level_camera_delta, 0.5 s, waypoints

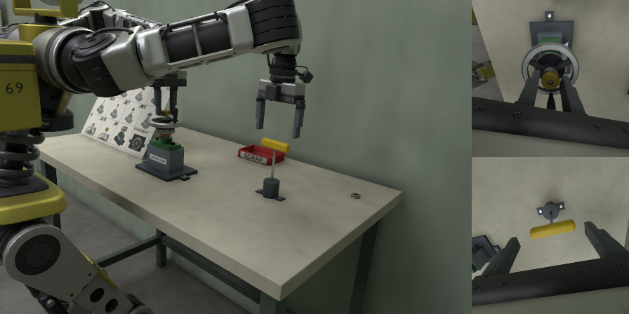R 120 201 913, 0 100 0, 75 0 -67, 104. L -194 200 1055, 0 100 0, 83 0 56, 33. Base. Camera 388, 2 30 95, 100 -6 0

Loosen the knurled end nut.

L500499500500581500500
